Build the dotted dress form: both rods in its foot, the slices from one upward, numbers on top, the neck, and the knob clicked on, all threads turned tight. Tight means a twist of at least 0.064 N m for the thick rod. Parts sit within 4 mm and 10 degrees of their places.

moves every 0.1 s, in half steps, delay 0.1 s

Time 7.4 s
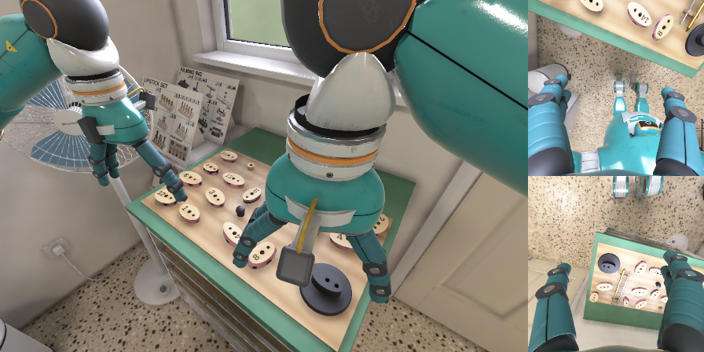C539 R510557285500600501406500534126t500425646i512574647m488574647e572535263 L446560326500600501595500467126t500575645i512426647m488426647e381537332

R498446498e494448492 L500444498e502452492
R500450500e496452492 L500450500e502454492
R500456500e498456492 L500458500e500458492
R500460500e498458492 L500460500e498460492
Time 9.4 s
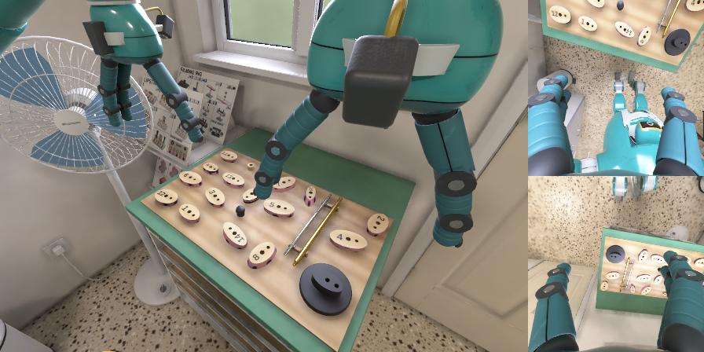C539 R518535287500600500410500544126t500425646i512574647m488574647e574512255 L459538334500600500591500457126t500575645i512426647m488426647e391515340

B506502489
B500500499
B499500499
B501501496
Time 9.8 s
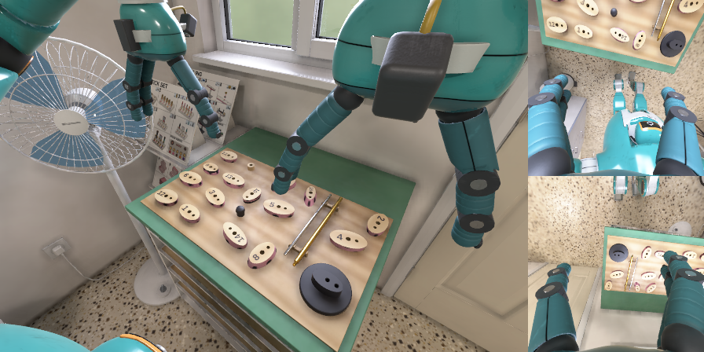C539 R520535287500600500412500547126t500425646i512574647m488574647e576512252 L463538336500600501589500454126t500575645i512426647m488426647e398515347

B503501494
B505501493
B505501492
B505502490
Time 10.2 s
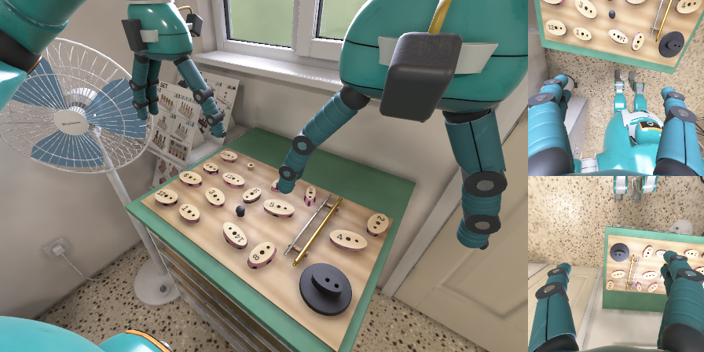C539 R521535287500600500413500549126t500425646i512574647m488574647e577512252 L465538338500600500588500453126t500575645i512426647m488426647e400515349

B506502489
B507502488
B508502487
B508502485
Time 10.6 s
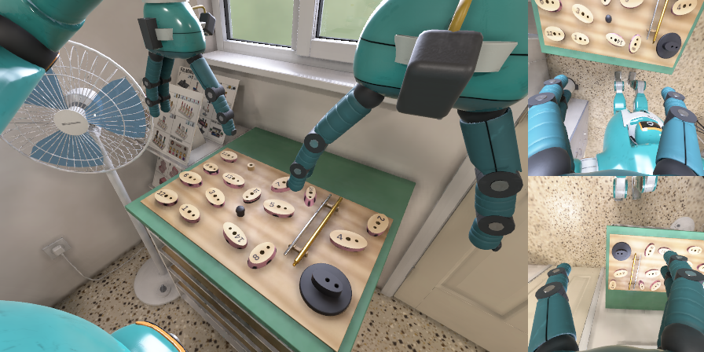C539 R524535287500600500414500552126t500425646i512574647m488574647e578512250 L470538340500600500586500450126t500575645i512426647m488426647e405515353

B508502485
B508503484
B509503484
B509503483
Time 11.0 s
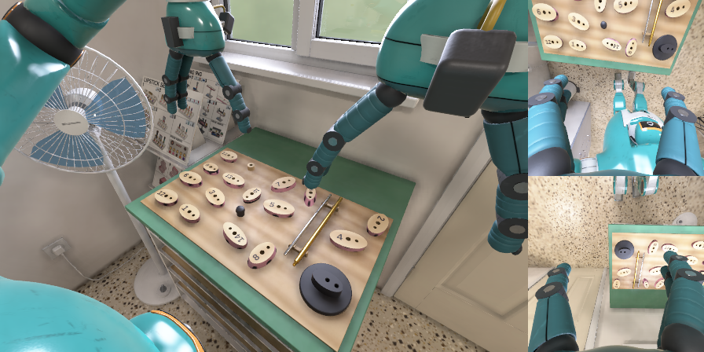C539 R528535287500600500417500556126t500425646i512574647m488574647e580512248 L476538342500600500584500446126t500575645i512426647m488426647e411515359

B509503483
B509502482
B510502482
B510503483
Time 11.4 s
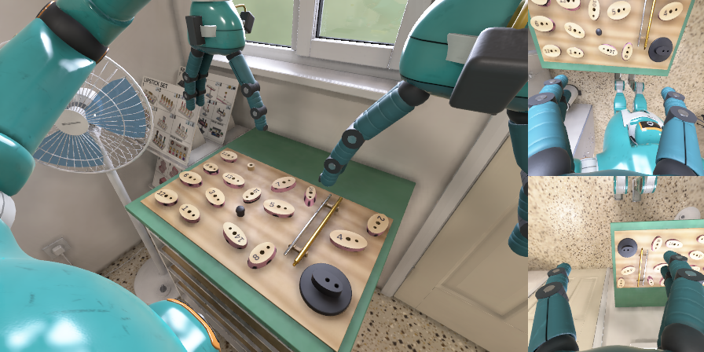C539 R532535287500600500420500560126t500425646i512574647m488574647e582512245 L483538345500600500581500441126t500575645i512426647m488426647e419515365

B510503483
B509503483
B508503484
B508502485
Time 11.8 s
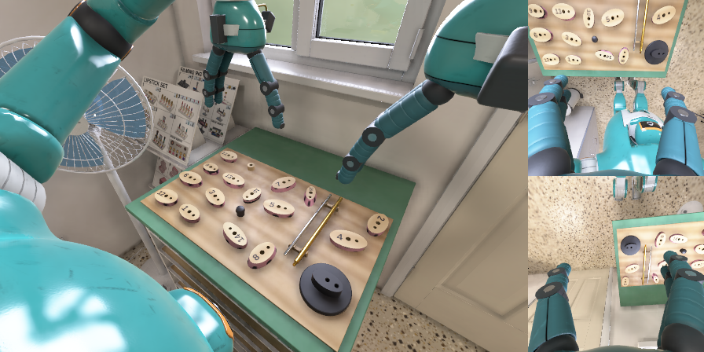C539 R536535287500600500423500564126t500425646i512574647m488574647e583512242 L490538347500600500578500437126t500575645i512426647m488426647e428515370

B508502485
B508502485
B508502486
B507502488
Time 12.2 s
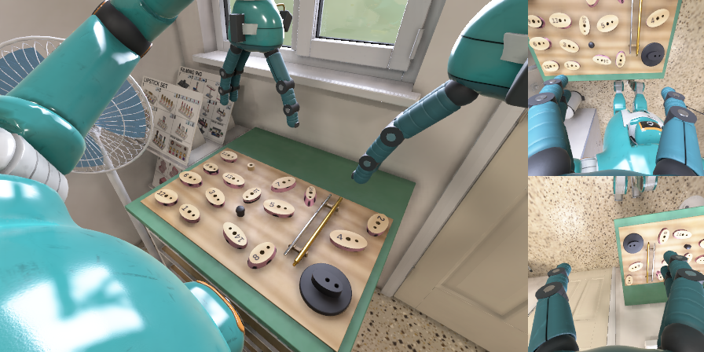C539 R539535287500600500427500568126t500425646i512574647m488574647e585512239 L497538349500600500574500433126t500575645i512426647m488426647e437515376

B506502489
B505502490
B505502491
B504501492
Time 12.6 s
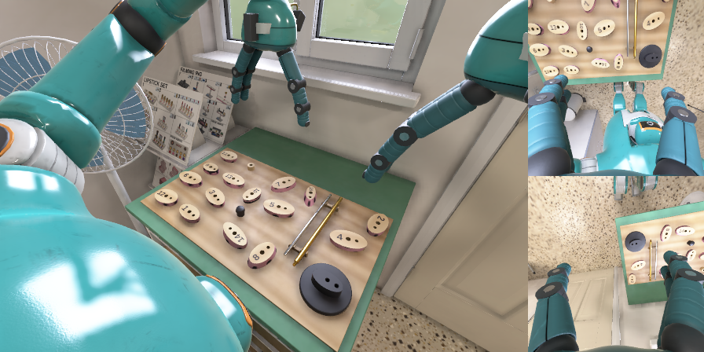C539 R542535286500600500429500570126t500425646i512574647m488574647e586512237 L501538350500600500572500431126t500575645i512426647m488426647e442515379

B503501494
B502501496
B502500497
hold
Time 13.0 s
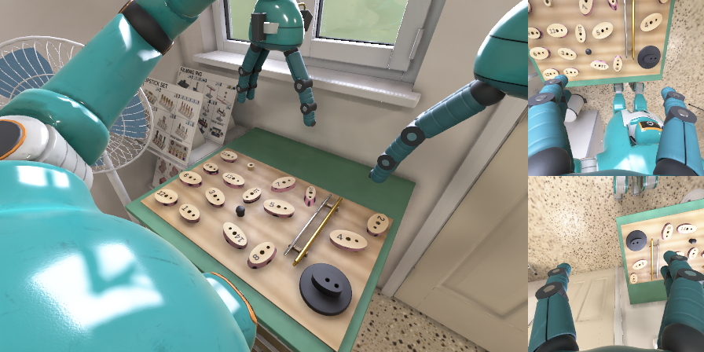C539 R543535286500600500430500571126t500425646i512574647m488574647e586512236 L503538350500600500571500430126t500575645i512426647m488426647e444515380

hold
hold
hold
hold
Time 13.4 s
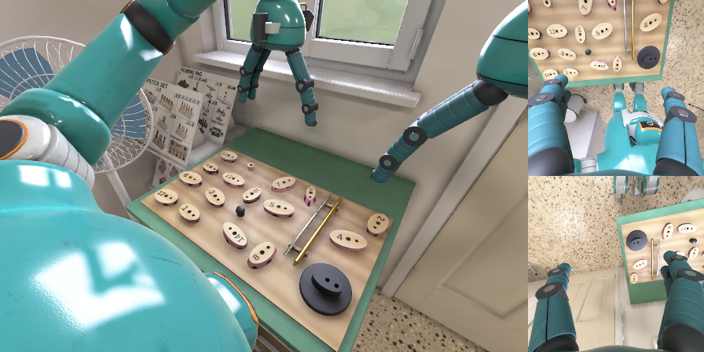C539 R543535286500600500430500571126t500425646i512574647m488574647e586512236 L503538350500600500571500430126t500575645i512426647m488426647e445515380

hold
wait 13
R502502502500504500500t500506500i500494500m500494500 L502504500t500494500i500506500m500506500
R502506506500510500500t500512500i500488500m500488500e497490490 L504508502t500488500i500512500m500512500e492494500
R507512512500520500500t500511500i500489500m500489500e495482484 L506516502t500489500i500512500m500512500e492492498
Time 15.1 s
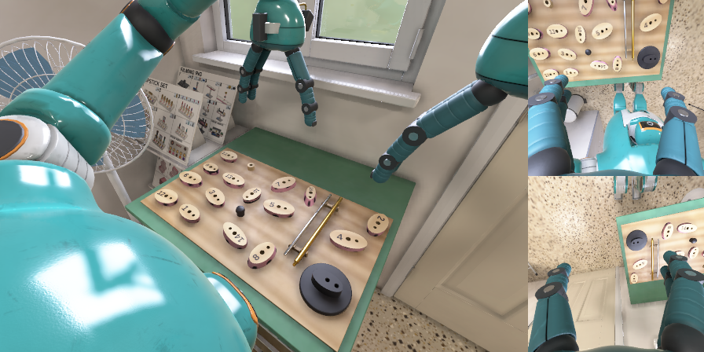C539 R543535286500600500431500572126t500427646i512572647m488572647e586512236 L503538350501600500571500430126t500573646i512428647m488428647e445515380

R509514516500528500500t500509499i500490499m500490499e495480482 L508522502500498500500t500491500i500511500m500511500e494496500
R511520521500536500500t500507500i500489500m500489500e493478482 L512532503t500493500i500511500m500511500e494498502
R513524527500544500500t500506500i500489500m500489500e491474484 L516540505500498500500t500494500i500511500m500511500e492496500
R518528529500550500500t500506500i500488500m500488500e496488494 L518548505500498500500t500494500i500511500m500511500e494494498
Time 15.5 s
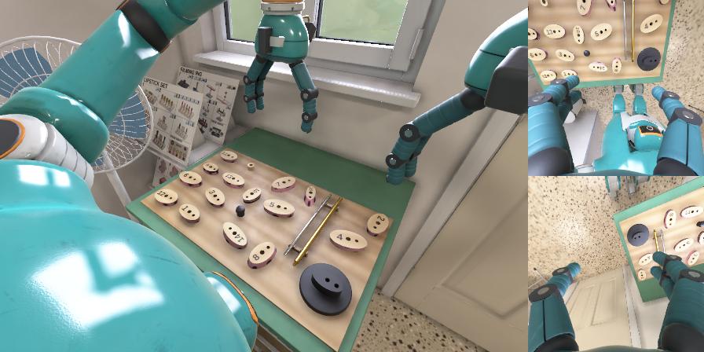C539 R545539290500600500447500585100t500440646i512557647m488557647e585508233 L506543351500600500572500430100t500560646i512443647m488443647e443513380

R518526529502552500500t500507500i500489500m500489500e498498504 L518550505t500493500i500511500m500511500e498498500
R518530529502550500500t500507500i500489500m500489500e500504508 L520554507500498500500t500493500i500511500m500511500
R518528529500550500500t500508500i500488500m500488500 L522554507500496498500t500492500i500511500m500511500
R516528529500550500500t500509500i500488500m500488500 L522556505t500491500i500512500m500512500
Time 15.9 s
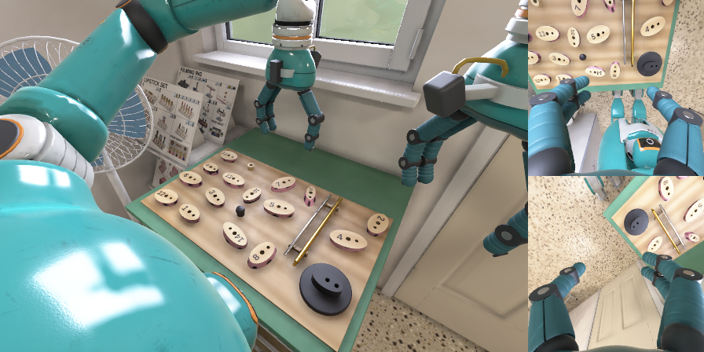C539 R549545296500600500482500598078t500448646i512543647m488543647e584506233 L510554352500600501573500431078t500552646i512457647m488457647e443514380

R516528529500550500500t500509500i500488500m500488500 L520554505500498500500t500491500i500512500m500512500
R518528529500550500500t500509500i500488500m500488500 L520554505500498500500t500491500i500512500m500512500
R516528529502550500500t500510500i500487500m500487500 L522554507t500490500i500513500m500513500
R516528529502550500500t500512500i500488500m500488500 L522554505500498500500t500489500i500511500m500511500
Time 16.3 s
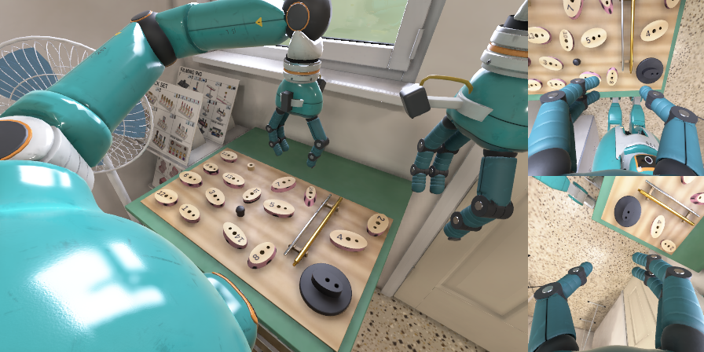C539 R552551302500600499521501598053t500459646i512529647m488529647e584508236 L515566353500600500574500433054t500541646i512471647m488471647e447520381

R516528529500548500500t500512500i500494500m500494500 L520556505500496500500t500488500i500506500m500506500
R518528529500550500500t500513500i500495500m500495500 L520556507t500487499i500504499m500504499
R518530529500552500500t500513500e497500516 L522554507500498498500t500493499e512520501
R518528529500550500500t500506498i500494498m500494498 L520552505t500494498i500507498m500507498e514520499
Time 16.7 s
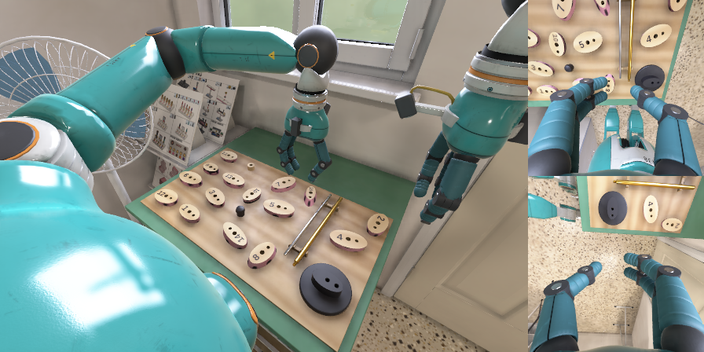C539 R556557309500600500556500583028t500473646i512518647m488518647e584510240 L519579355500600500575500434030t500527646i512481647m488481647e450526382

R516526529500550498500t500503500i500499500m500499500 L520550505500498500500t500497500i500501500m500501500e514534501
R516528529500550498500t500502500 L520554505500496500500t500496501
R516530529500548500500 L520554505t500497501
R518528529502548500500t500502500i500501500m500501500 L522554507500498498500t500494498i500504499m500504499
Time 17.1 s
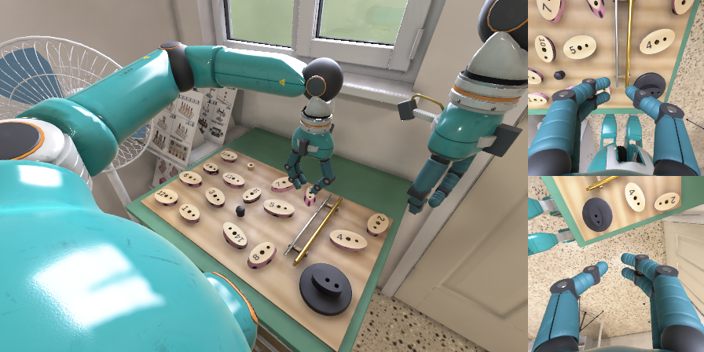C539 R560565316500600499585500552018t500481646i512516647m488516647e583511246 L525592356500600500577500436020t500521646i512483646m488483646e455534381

R518528529502550500500 L522554505500498498500t500499499i500499500m500499500
R515526527500550500500 L520552505500498500500
R516528529500550500500 L520554507500496500500t500502501
R518528529500550500500 L522554507
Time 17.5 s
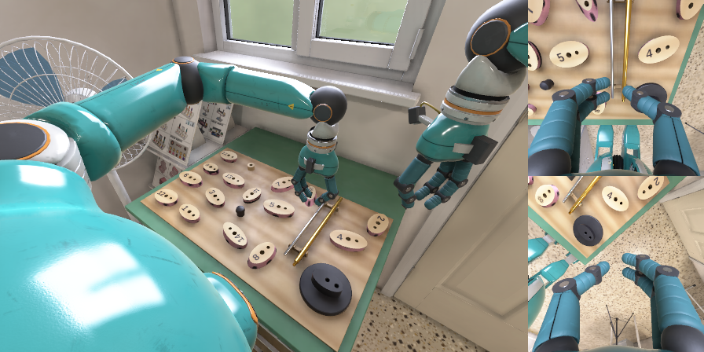C539 R564570321500600499598500521017t500482646i512516647m488516647e583513249 L529602357500600500578500437018t500518645i512483646m488483646e458539381

R515528527500548500500 L522554505
R516528529500550500500 L520554505502498500500
R516528529500550500500 L520554505502496500500
R518528529500550498500 L520548505
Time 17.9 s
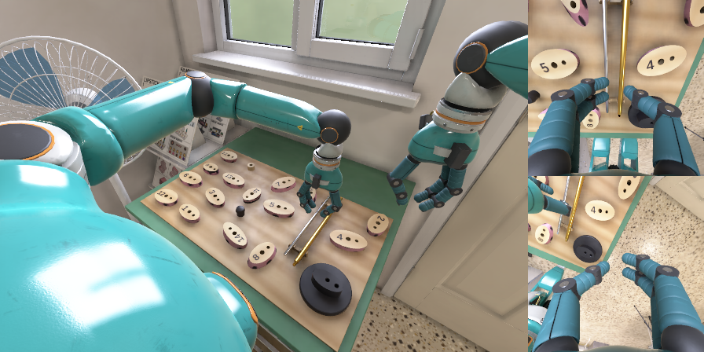C539 R567576328500600499599500483017t500482645i512516647m488516647e582516254 L533614359500600500579500439020t500520645i512482646m488482646e463546379

R515528527500548498500 L516544505500498498500
R513524523500540500500 L512534503
R511518519500532500500 L510526503
R507512514500522500500 L508518502
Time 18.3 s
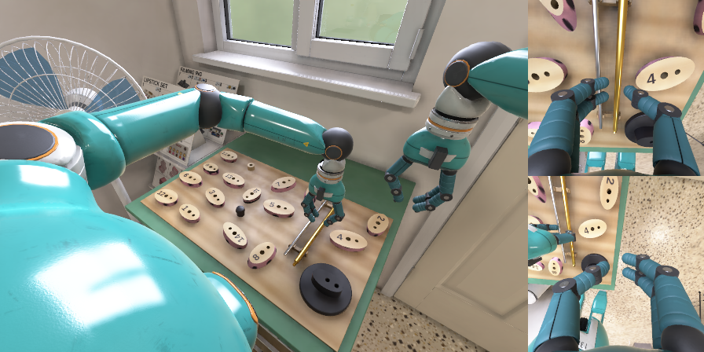C539 R571582334500600499587500450017t500482645i512516647m488516647e580519260 L537624360500600500580500440020t500520645i512482646m488482646e466552377

R504508508500514500500 L504510500
L502504500
hold
hold
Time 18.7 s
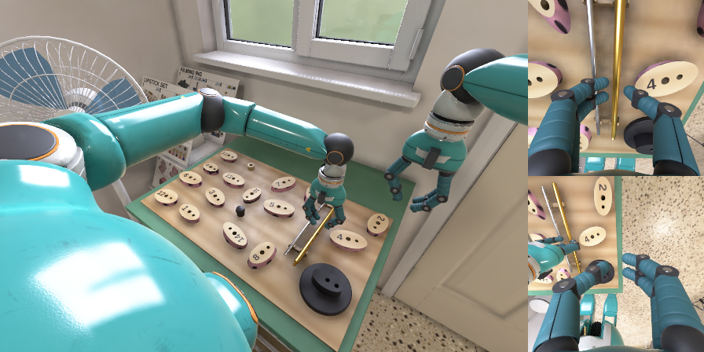C539 R572584336500600499580500440017t500482645i512516647m488516647e579520262 L538627360501600500580500440020t500520645i512482646m488482646e467553376

hold
L500504500500498500500
L500510500
L502518502
L502522502
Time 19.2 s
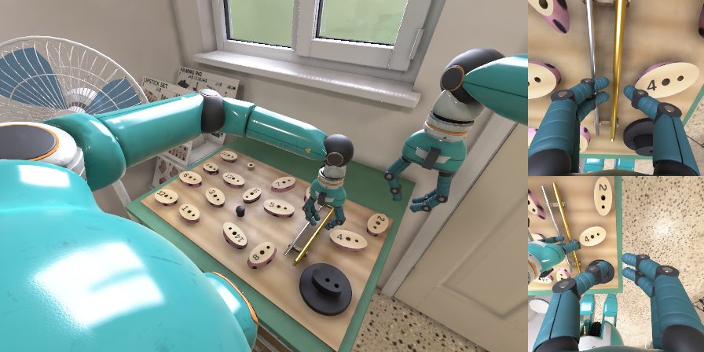C539 R572584336500600499580500440017t500482645i512516647m488516647e579520262 L538628360501600500581500441020t500520645i512482646m488482646e467554376

L502520500
L500514500
hold
hold
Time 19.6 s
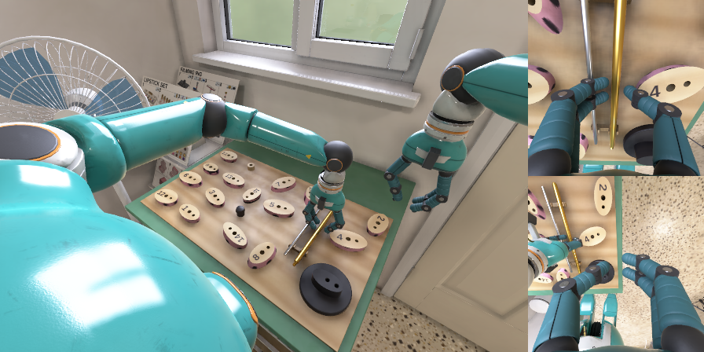C539 R572584336500600499580500440017t500482645i512516647m488516647e579520262 L539632361501600500581500441020t500520645i512482646m488482646e468556375

Lt500496500i500503500m500503500
Lt500495500i500504500m500504500
Lt500495500
Lt500495500i500504500m500504500
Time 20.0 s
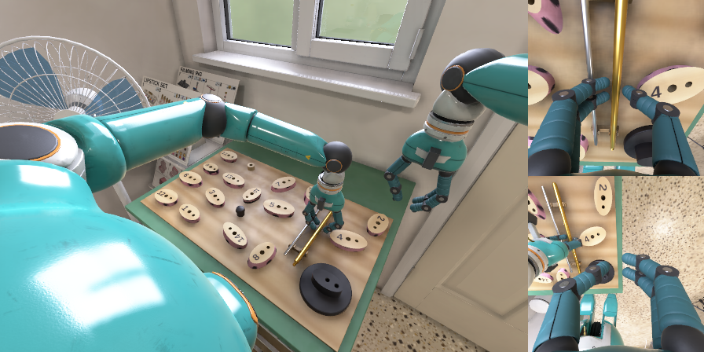C539 R572584336500600499580500440017t500482645i512516647m488516647e579520262 L539632361501600500581500441014t500516645i512485646m488485646e468556375

Lt500495500i500504500m500504500
Lt500501500i500504500m500504500
Lt500498499i500501500m500501500
Lt500493497i500503498m500503498
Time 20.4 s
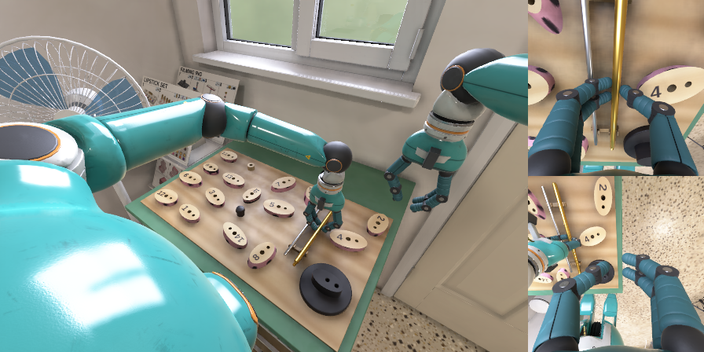C539 R572584336500600499580500440017t500482645i512516647m488516647e579520262 L539632361501600500581500441009t500514646i512487647m488487647e468556375

Lt500489495i500505497m500506497
Lt500489495i500507497m500507497
Lt500490496
L500496500
